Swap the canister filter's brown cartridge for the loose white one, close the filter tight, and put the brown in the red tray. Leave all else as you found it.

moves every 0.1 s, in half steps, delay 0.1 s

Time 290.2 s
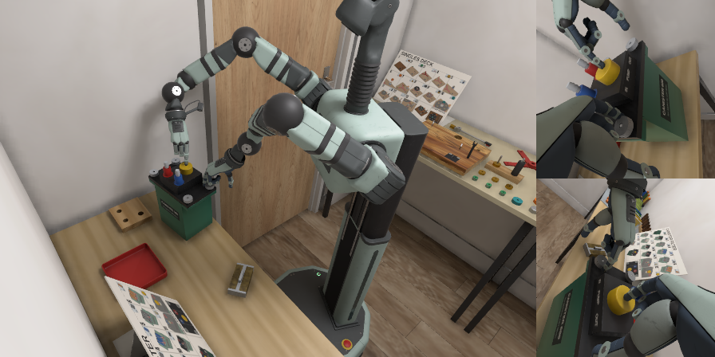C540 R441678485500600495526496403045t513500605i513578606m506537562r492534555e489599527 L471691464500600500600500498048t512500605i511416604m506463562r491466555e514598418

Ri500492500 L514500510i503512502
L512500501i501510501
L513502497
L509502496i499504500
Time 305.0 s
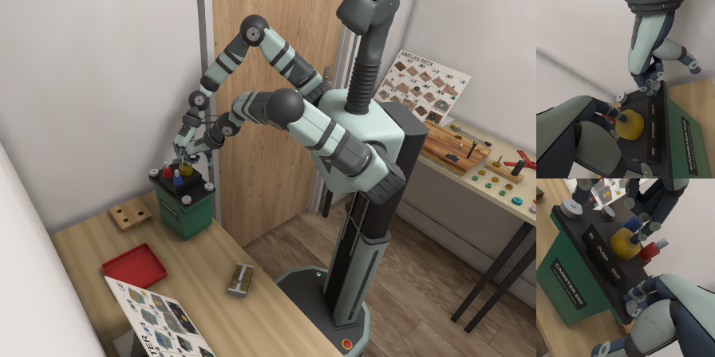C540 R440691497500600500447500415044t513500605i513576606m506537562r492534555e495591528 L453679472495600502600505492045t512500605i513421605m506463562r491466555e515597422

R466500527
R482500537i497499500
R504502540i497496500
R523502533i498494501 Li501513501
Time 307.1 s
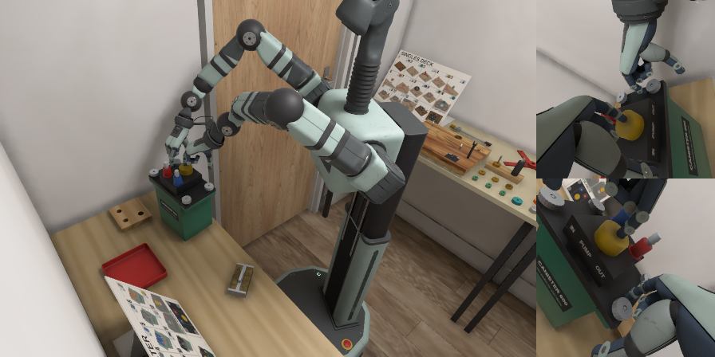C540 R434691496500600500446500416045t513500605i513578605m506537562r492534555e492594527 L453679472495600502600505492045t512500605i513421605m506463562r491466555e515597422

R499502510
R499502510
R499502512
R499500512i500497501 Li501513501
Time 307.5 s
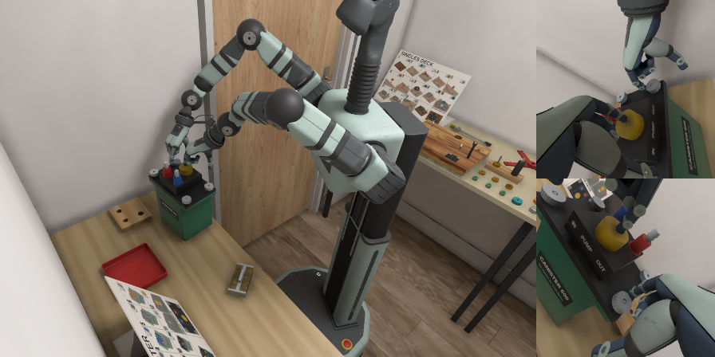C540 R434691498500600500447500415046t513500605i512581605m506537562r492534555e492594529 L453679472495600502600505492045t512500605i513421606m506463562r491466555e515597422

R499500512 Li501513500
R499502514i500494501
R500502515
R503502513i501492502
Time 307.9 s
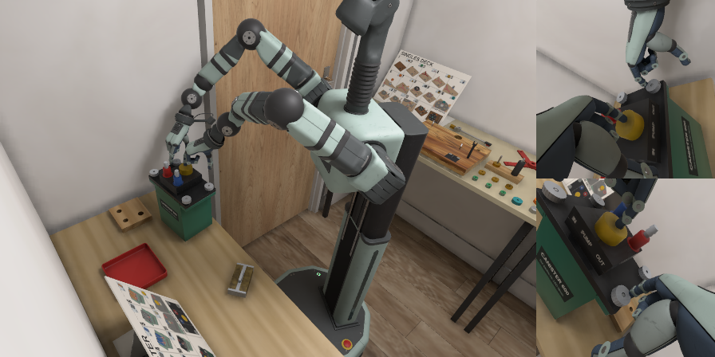C540 R434691500500600500447500415048t513500605i512583605m506537562r492534555e493594530 L453679472495600502600505492045t512500605i513422605m506463562r491466555e515597422

R505500512i501492502
R508500510i502492502
R508502510i502492501
R508502508 Li502512501
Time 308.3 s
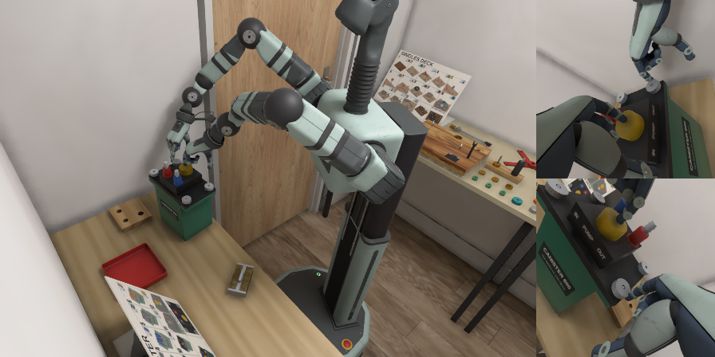C540 R434691503500600500446500416045t513500605i512579606m506537562r492534555e493593531 L453679472495600502600505492045t512500605i512422605m506463562r491466555e515597422

R509500504
R510498501i500501500
R511500499i499504499
R511500499i499505499
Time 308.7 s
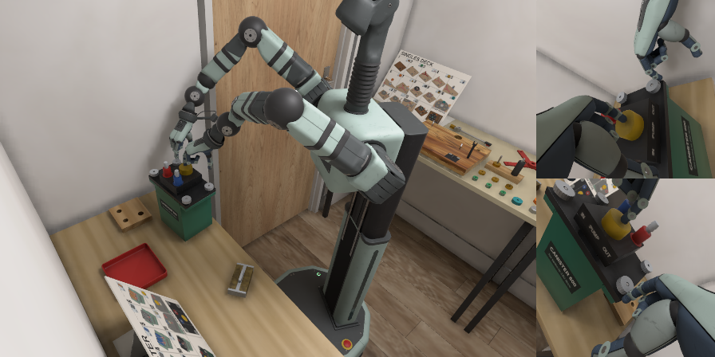C540 R436691504500600500446500416043t512500605i513573606m506537562r492534555e494593532 L453679472495600501600505492045t512500605i512421605m506463562r491466555e515597422

R509500498
R510500492i500504500 Li502512502
R509500490i501504500
R509500488
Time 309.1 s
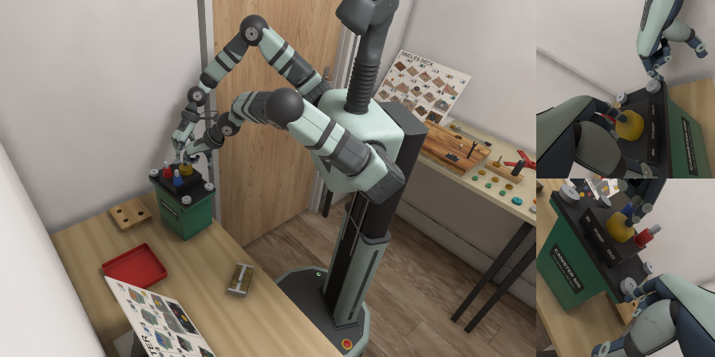C540 R438691504500600500446500416044t512500605i511576605m506537562r492534555e495592532 L453679472495600501600505493045t512500605i512422605m506463562r491466555e515597422

R508502485i502505499
R508502485 Li502513501
R506500485i502507499
R502500484
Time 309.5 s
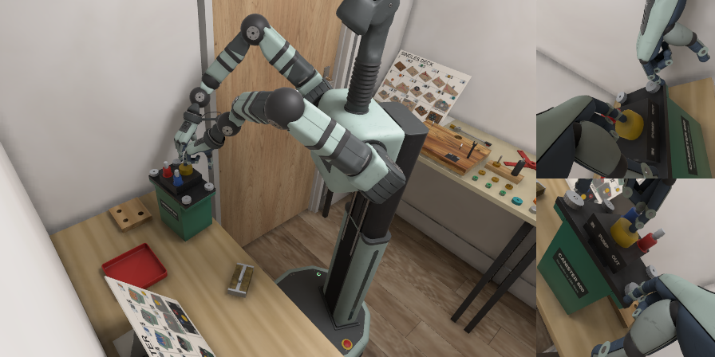C540 R441691503500600500446500416044t513500605i512575606m506537562r492534555e495591531 L454679472495600501600505493045t512500605i512421606m506463562r491466555e515597422

R500500484i502508499
R499500481i501510499
R498500483i500510498
R498500485i499510498
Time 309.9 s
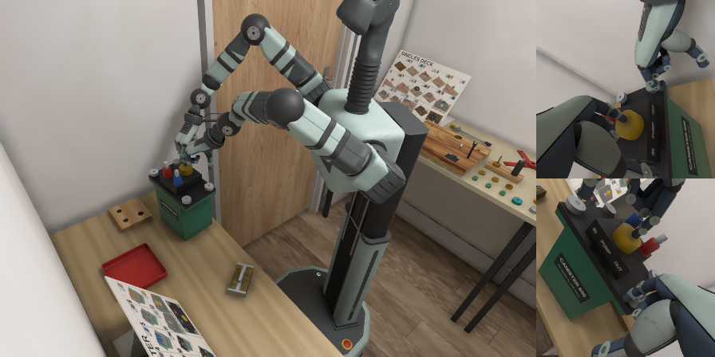C540 R441691500500600500447500416044t513500605i515576606m506537562r492534555e495590530 L453679472495600501600505493045t512500605i512421606m506463562r491466555e515597422

R493500488
R490500489i498504499
R492500492i499496501 Li502513500
R492500492i499494501
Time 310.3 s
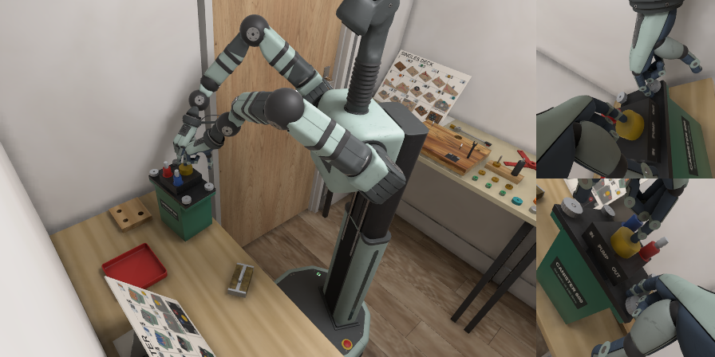C540 R440691497500600500447500415048t513500605i513585604m506537562r492534555e495591528 L453679472495600502600505492045t512500605i513422606m506463562r491466555e515597422

R492500492i499494501
R490500498i499496500
R489502503i499497500
R486502505
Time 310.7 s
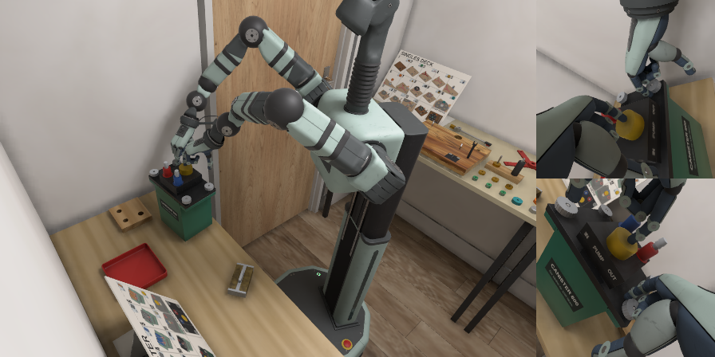C540 R439691496500600500447500415045t512500605i513579605m506537562r492534555e494591528 L453679472495600502600505492045t512500605i513421605m506463562r491466555e515597422

R486500507 Li501514502
R485500509i498498500
R487502511
R490502514i497496501
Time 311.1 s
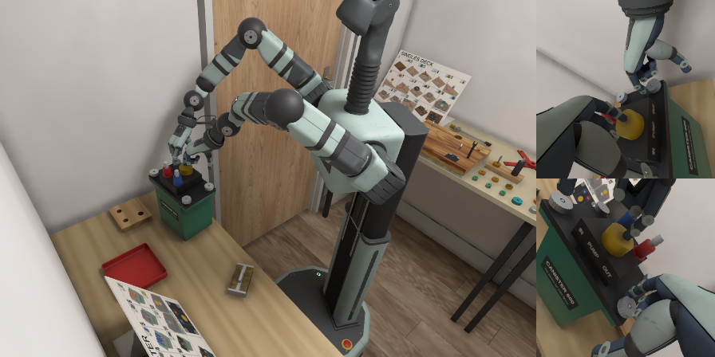C540 R436691497500600500447500415046t513500605i514581605m506537562r492534555e493593528 L453679472495600502600505492045t512500605i513421605m506463562r491466555e515597422

R492500515
R494500517i498493501 Li501514501
R494502517i499491501
R496502516
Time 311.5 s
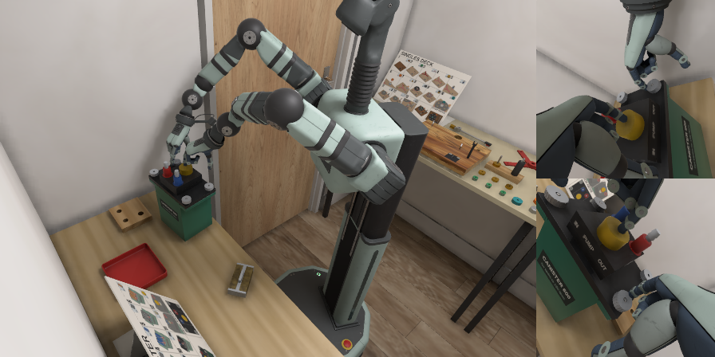C540 R435690499500600500447500415048t513500605i512583605m506537562r492534555e493593529 L453679472495600502600505492045t512500605i513421606m506463562r491466555e515597422

R500502515i500491501
R502502515i501491501
R504502516i502490501
R505500512
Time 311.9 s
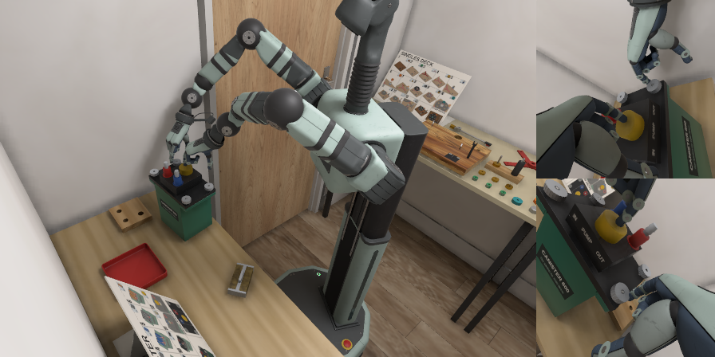C540 R434691501500600500446500416045t513500605i510579605m506537562r492534555e493594531 L453679472495600502600505492045t512500605i513422605m506463562r491466555e515597422

R506500510
R506502508i502499501 Li502513501
R507500504i501504500
R510498501i500506500
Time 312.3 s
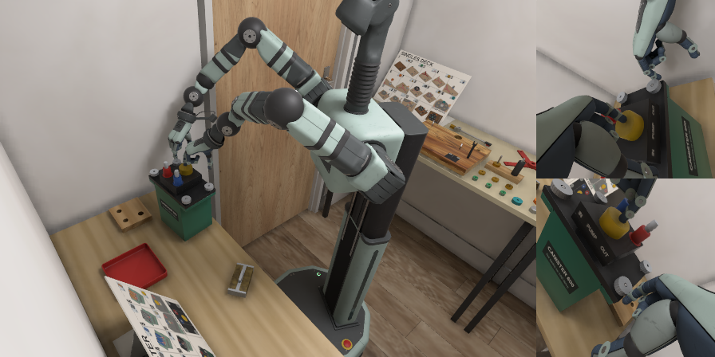C540 R435691504500600500446500416042t513500605i513572606m506537562r492534555e493593532 L453679472495600501600505493045t512500605i512421605m506463562r491466555e515597422

R510500501i500505499
R511500499i500504499
R511500497
R510500492i501503500
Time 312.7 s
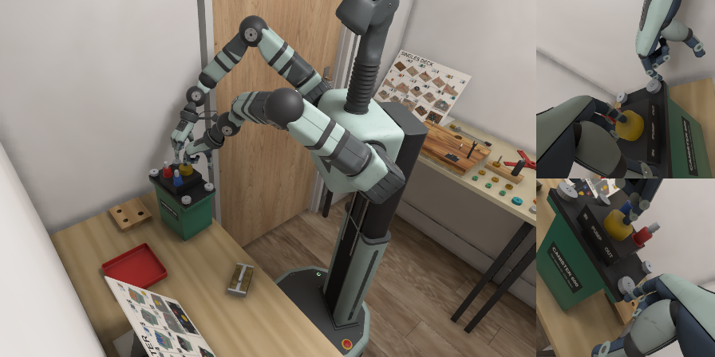C540 R437691505500600500446500416044t512500605i512577605m506537562r492534555e494592532 L453679472495600501600505493045t512500605i512422605m506463562r491466555e515597422

R511500488
R510500486i502504500 Li503513501
R512500485i504504500
R513500483i504505500
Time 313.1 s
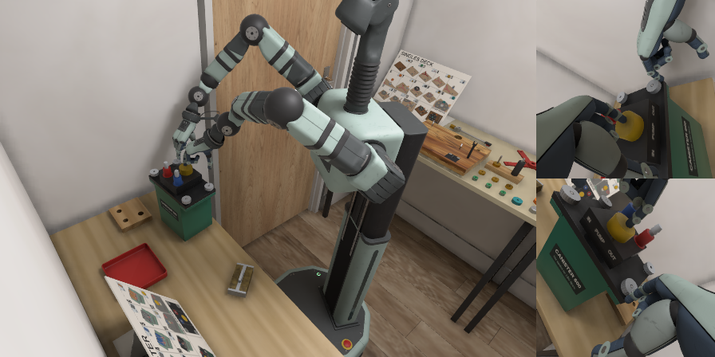C540 R439691504500600501445500416044t513500605i510576605m506537562r492534555e495591532 L453679472495600501600505493045t512500605i512422605m506463562r491466555e515597422

R511502480i505506500
R502500482i503507499
R501500482i502509499 Li503513501
R501500482i501510498
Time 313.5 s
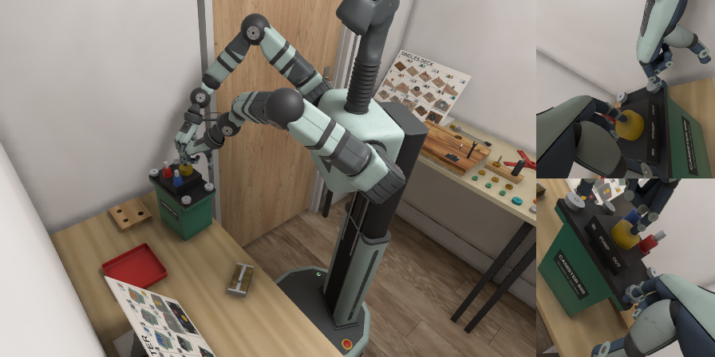C540 R441691502500600500446500416043t513500605i514574606m506537562r492534555e495590531 L453679472495600501600505493045t512500605i512421605m506463562r491466555e515597422

R499500479i501513498
R498500485i500510498
R495500488i500508498 Li502514501
R494502492i498498500
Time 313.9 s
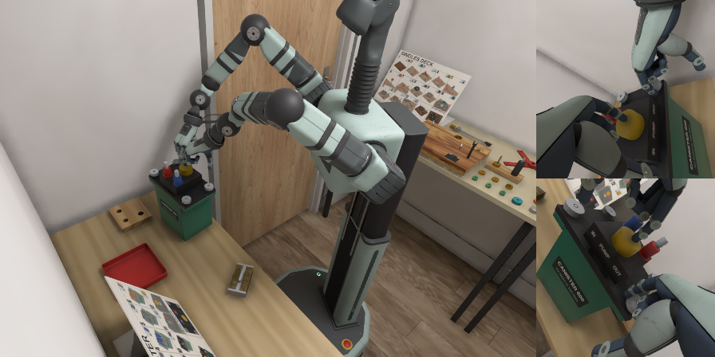C540 R441691498500600500447500415048t512500605i515584605m506537562r492534555e495590529 L453679472495600502600505493045t512500605i514421605m506463562r491466555e515597422

R492502492i497494501
R492500492i498494501
R489500493i499495501
R488500499i499497500
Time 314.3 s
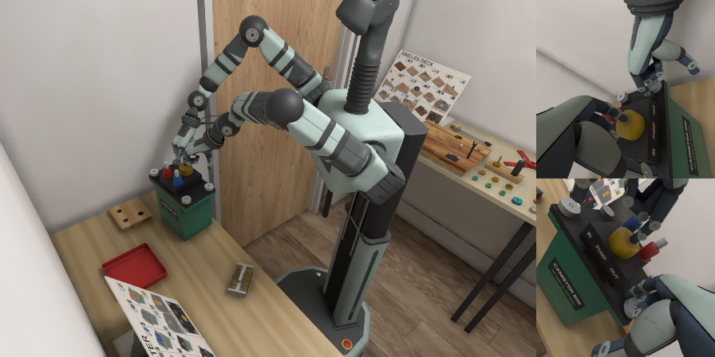C540 R440691496500600500447500415046t513500605i513581605m506537562r492534555e494591528 L453679472495600501600505493045t512500605i513421605m506463562r491466555e515597422

R489500503
R488500505 Li501514501
R488500507i498498500
R488500507
